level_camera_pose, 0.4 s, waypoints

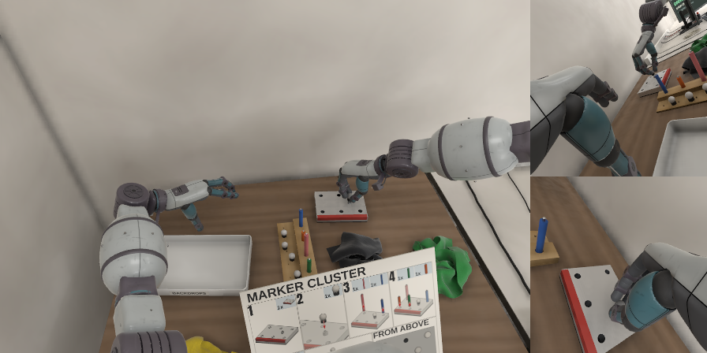R 217 865 861, -7 100 6, -66 -8 74, 8, tips 22 46 153, 29 73 154, 6 75 154. L -199 810 771, 42 87 26, -74 49 -46, 119, tips 21 14 152, 30 -130 154, 6 -130 154. Base. Camera 931, -4 66 75, 100 6 0
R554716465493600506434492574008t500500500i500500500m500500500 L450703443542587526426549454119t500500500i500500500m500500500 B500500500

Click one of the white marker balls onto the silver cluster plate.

R554717465493600506434492574000t502522492i500487495m500492497
